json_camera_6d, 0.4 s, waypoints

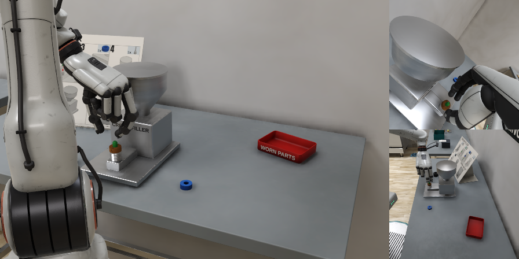R -208 -6 1096, -2 92 40, 97 11 -20, 33, tips 21 39 176, 33 93 178, 9 94 177, -14 57 94, -30 56 84. Base. Camera 566, 1 -92 -40
{"arm": {"position": [-0.208, -0.006, 1.096], "rotation": [0.229, -0.387, 0.893, 0.973, 0.108, -0.203], "gripper": 0.033, "thumb": [0.021, 0.039, 0.176], "index": [0.033, 0.093, 0.178], "middle": [0.009, 0.094, 0.177], "ring": [-0.014, 0.057, 0.094], "little": [-0.030, 0.056, 0.084]}, "base": [0.000, 0.000, 0.000]}

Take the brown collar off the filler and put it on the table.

{"arm": {"position": [-0.198, 0.035, 1.109], "rotation": [0.232, -0.386, 0.893, 0.973, 0.098, -0.210], "gripper": 0.033, "thumb": [0.021, 0.039, 0.176], "index": [0.033, 0.093, 0.178], "middle": [0.009, 0.094, 0.177], "ring": [-0.014, 0.057, 0.094], "little": [-0.030, 0.056, 0.084]}, "base": [0.000, 0.000, 0.000]}
